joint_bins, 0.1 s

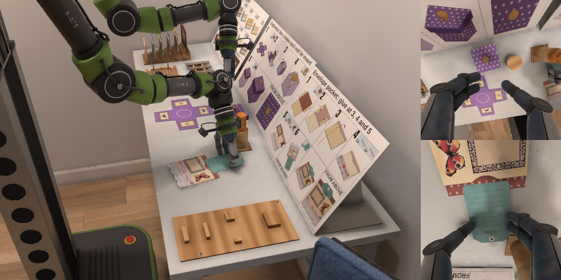R joints -24 15 61 -38 -86 -67, 514 -97 800, 4 3 -100, -15 99 3, 53, tips 0 -35 145, 12 35 147, -12 35 147. L joints 0 21 75 40 -106 80, 580 154 946, 1 0 -100, -30 -95 0, 36, tips 0 27 145, 12 -26 146, -12 -26 147. Torso joints 761. Base. Camera 260 -1128 1609, 16 80 -57, 98 -21 -3

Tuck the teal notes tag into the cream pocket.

128 128 127 128 128 128 76 128 128 128 128 128 128 128 128 128 128 128 128 128 128 128 73 128 128 128 128 128 128 128 128 128 128 128 128 128
